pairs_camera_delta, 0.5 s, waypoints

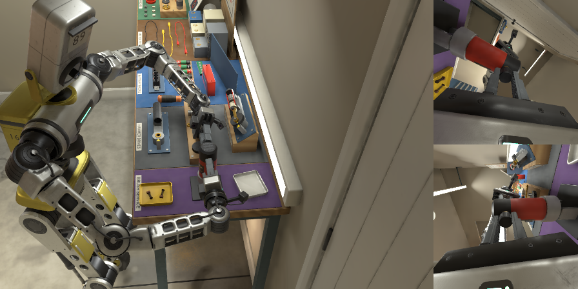R -21 68 1363, -13 -68 72, 15 70 69, 25. L -35 -6 1441, 13 68 -72, 32 -72 -62, 25. Base. Camera 1144, 4 -73 -68

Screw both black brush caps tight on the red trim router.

R: position x=+0 y=+0 z=+0 rotation rx=-8.4 ry=-42.1 rz=+44.7 grip=-25 | L: position x=+0 y=+0 z=+0 rotation rx=+8.5 ry=+42.6 rz=-44.8 grip=-25 | base forward=+0 left=+0 turn_left=+0.0
